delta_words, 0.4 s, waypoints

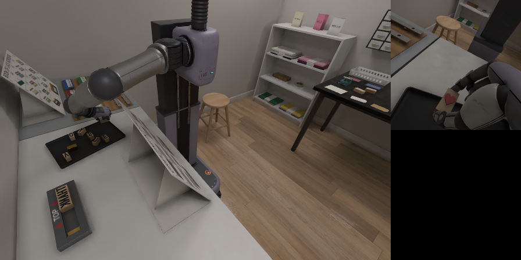R -432 550 750, -28 88 38, 82 1 57, 19, tips 13 17 104, 12 60 105, 6 36 54, -9 35 49. Base. Camera 1416, 3 63 78, 100 -4 0

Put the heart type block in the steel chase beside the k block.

R right 5 up 10 near 30 tipnear 2 cw 19 tipleft 4 close 15t500512498i502488497m500501498r500501498 B500500500
